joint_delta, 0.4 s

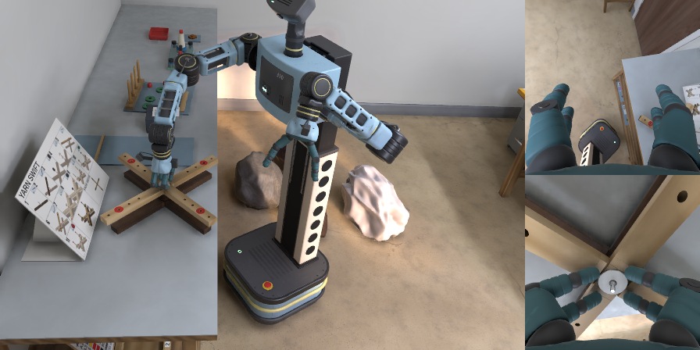R joints 85 5 -108 57 -84 71 2, 550 -25 77, 0 0 -100, -66 -75 0, 27, tips 19 -22 109, 19 21 109, -19 21 109, -19 -21 109. L joints 130 91 -89 114 -97 110 -23, 402 471 435, 42 24 -88, 73 -67 16, 112, tips 19 66 131, 19 -66 131, -19 -66 131, -19 66 131. Torso joints 755. Base. Camera 1076 1238 1196, -48 -63 -61, -83 56 7

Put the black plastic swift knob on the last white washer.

R532515513530510527510501t500500500i500499500m500501500r500500500 B500500500
